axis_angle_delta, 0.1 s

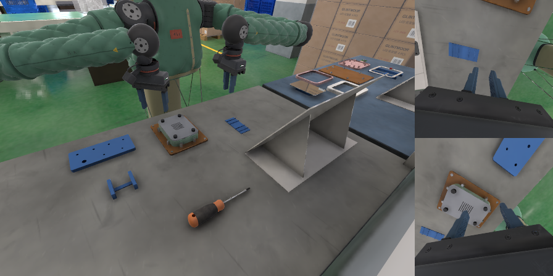R 500 -405 129, 0 0 -100, -82 -57 0, 70. L 588 -115 141, 0 0 -100, -99 17 0, 26. Camera 1042 -679 473, -54 54 -64, 69 72 3

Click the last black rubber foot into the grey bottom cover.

right position: 1.5 -2.7 2.2; rotation: -1.00 0.04 0.09 0.1
left position: 0.0 0.0 0.0
